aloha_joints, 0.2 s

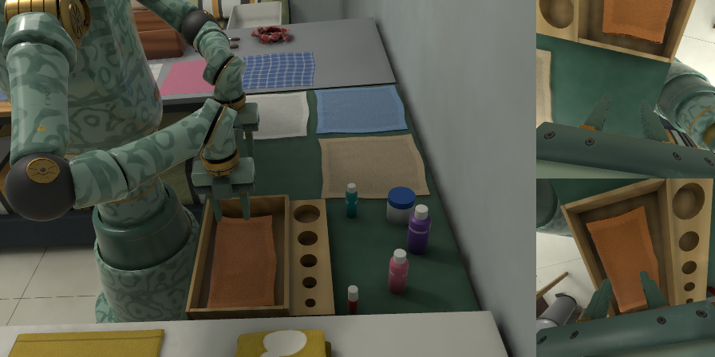R joints 2 69 -22 126 89 -100 -9, 302 -357 890, 1 0 -100, 99 -15 1, 45. L joints 53 -16 -80 74 87 -120 25, 326 -157 889, 0 0 -100, -99 16 0, 45. Torso joints 389. Base. Camera 366 -1067 1537, 2 78 -63, 99 -10 -10
[0.933, -0.286, -1.392, 1.286, 1.514, -2.100, 0.440, 0.41, 0.033, 1.200, -0.389, 2.200, 1.547, -1.746, -0.156, 0.41, 0.389, 0.000, 0.000, 0.000]

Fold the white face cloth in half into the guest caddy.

[0.934, -0.297, -1.393, 1.270, 1.511, -2.099, 0.438, 0.41, 0.018, 1.209, -0.379, 2.195, 1.543, -1.726, -0.173, 0.41, 0.389, 0.006, 0.035, 0.000]
